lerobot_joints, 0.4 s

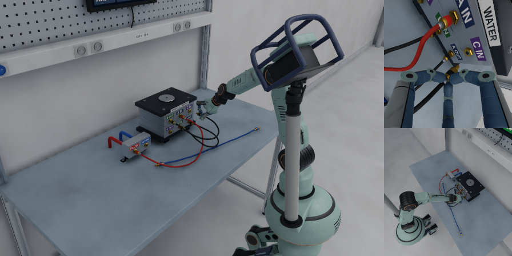R joints 17 8 112 31 13 23, 546 -147 142, 62 -11 -78, 28 -89 35, 9, tips 0 -14 133, 10 5 129, -11 7 132. Torso joints 201. Base. Camera -280 1257 1009, 46 -73 -51, -83 -55 4
{"j1.pos": 17.0, "j2.pos": 8.3, "j3.pos": 111.5, "j4.pos": 30.9, "j5.pos": 13.0, "j6.pos": 22.8, "grip.pos": 7, "thumb_x.pos": 0.0, "thumb_y.pos": -13.6, "thumb_z.pos": 132.6, "index_x.pos": 10.1, "index_y.pos": 5.4, "index_z.pos": 129.2, "middle_x.pos": -10.9, "middle_y.pos": 6.9, "middle_z.pos": 132.4, "t1.pos": 201.4, "forward.pos": 0.0, "left.pos": 0.0, "turn_left.pos": 0.0}

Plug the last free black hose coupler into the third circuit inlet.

{"j1.pos": 17.9, "j2.pos": 10.8, "j3.pos": 109.0, "j4.pos": 47.0, "j5.pos": 14.7, "j6.pos": 6.5, "grip.pos": 0, "thumb_x.pos": 0.0, "thumb_y.pos": -7.6, "thumb_z.pos": 128.6, "index_x.pos": 10.0, "index_y.pos": 5.5, "index_z.pos": 130.0, "middle_x.pos": -4.9, "middle_y.pos": -1.1, "middle_z.pos": 126.4, "t1.pos": 201.4, "forward.pos": 0.1, "left.pos": 0.0, "turn_left.pos": 0.0}
